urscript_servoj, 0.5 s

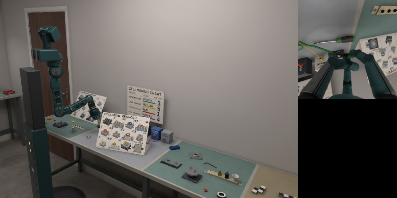R joints 19 -5 122 -7 -98 -88, 416 -44 999, 46 42 -78, 15 83 53, 17, tips 0 22 125, 13 8 156, -11 6 152. Torso joints 840. Base. Camera -640 -1905 1805, 65 71 -28, 74 -67 3
servoj([0.3310, -0.0922, 2.1245, -0.1182, -1.7101, -1.5309])
rq_move(226)
set_thumb([0.000, 0.022, 0.125])
set_index([0.013, 0.008, 0.156])
set_middle([-0.011, 0.006, 0.152])
set_torso([0.840])
set_base([0.000, 0.000, 0.0000])

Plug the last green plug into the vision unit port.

servoj([0.1569, 0.0507, 1.8750, -0.1979, -1.7613, -0.9609])
rq_move(253)
set_thumb([0.000, 0.022, 0.124])
set_index([0.002, 0.001, 0.150])
set_middle([-0.003, 0.002, 0.148])
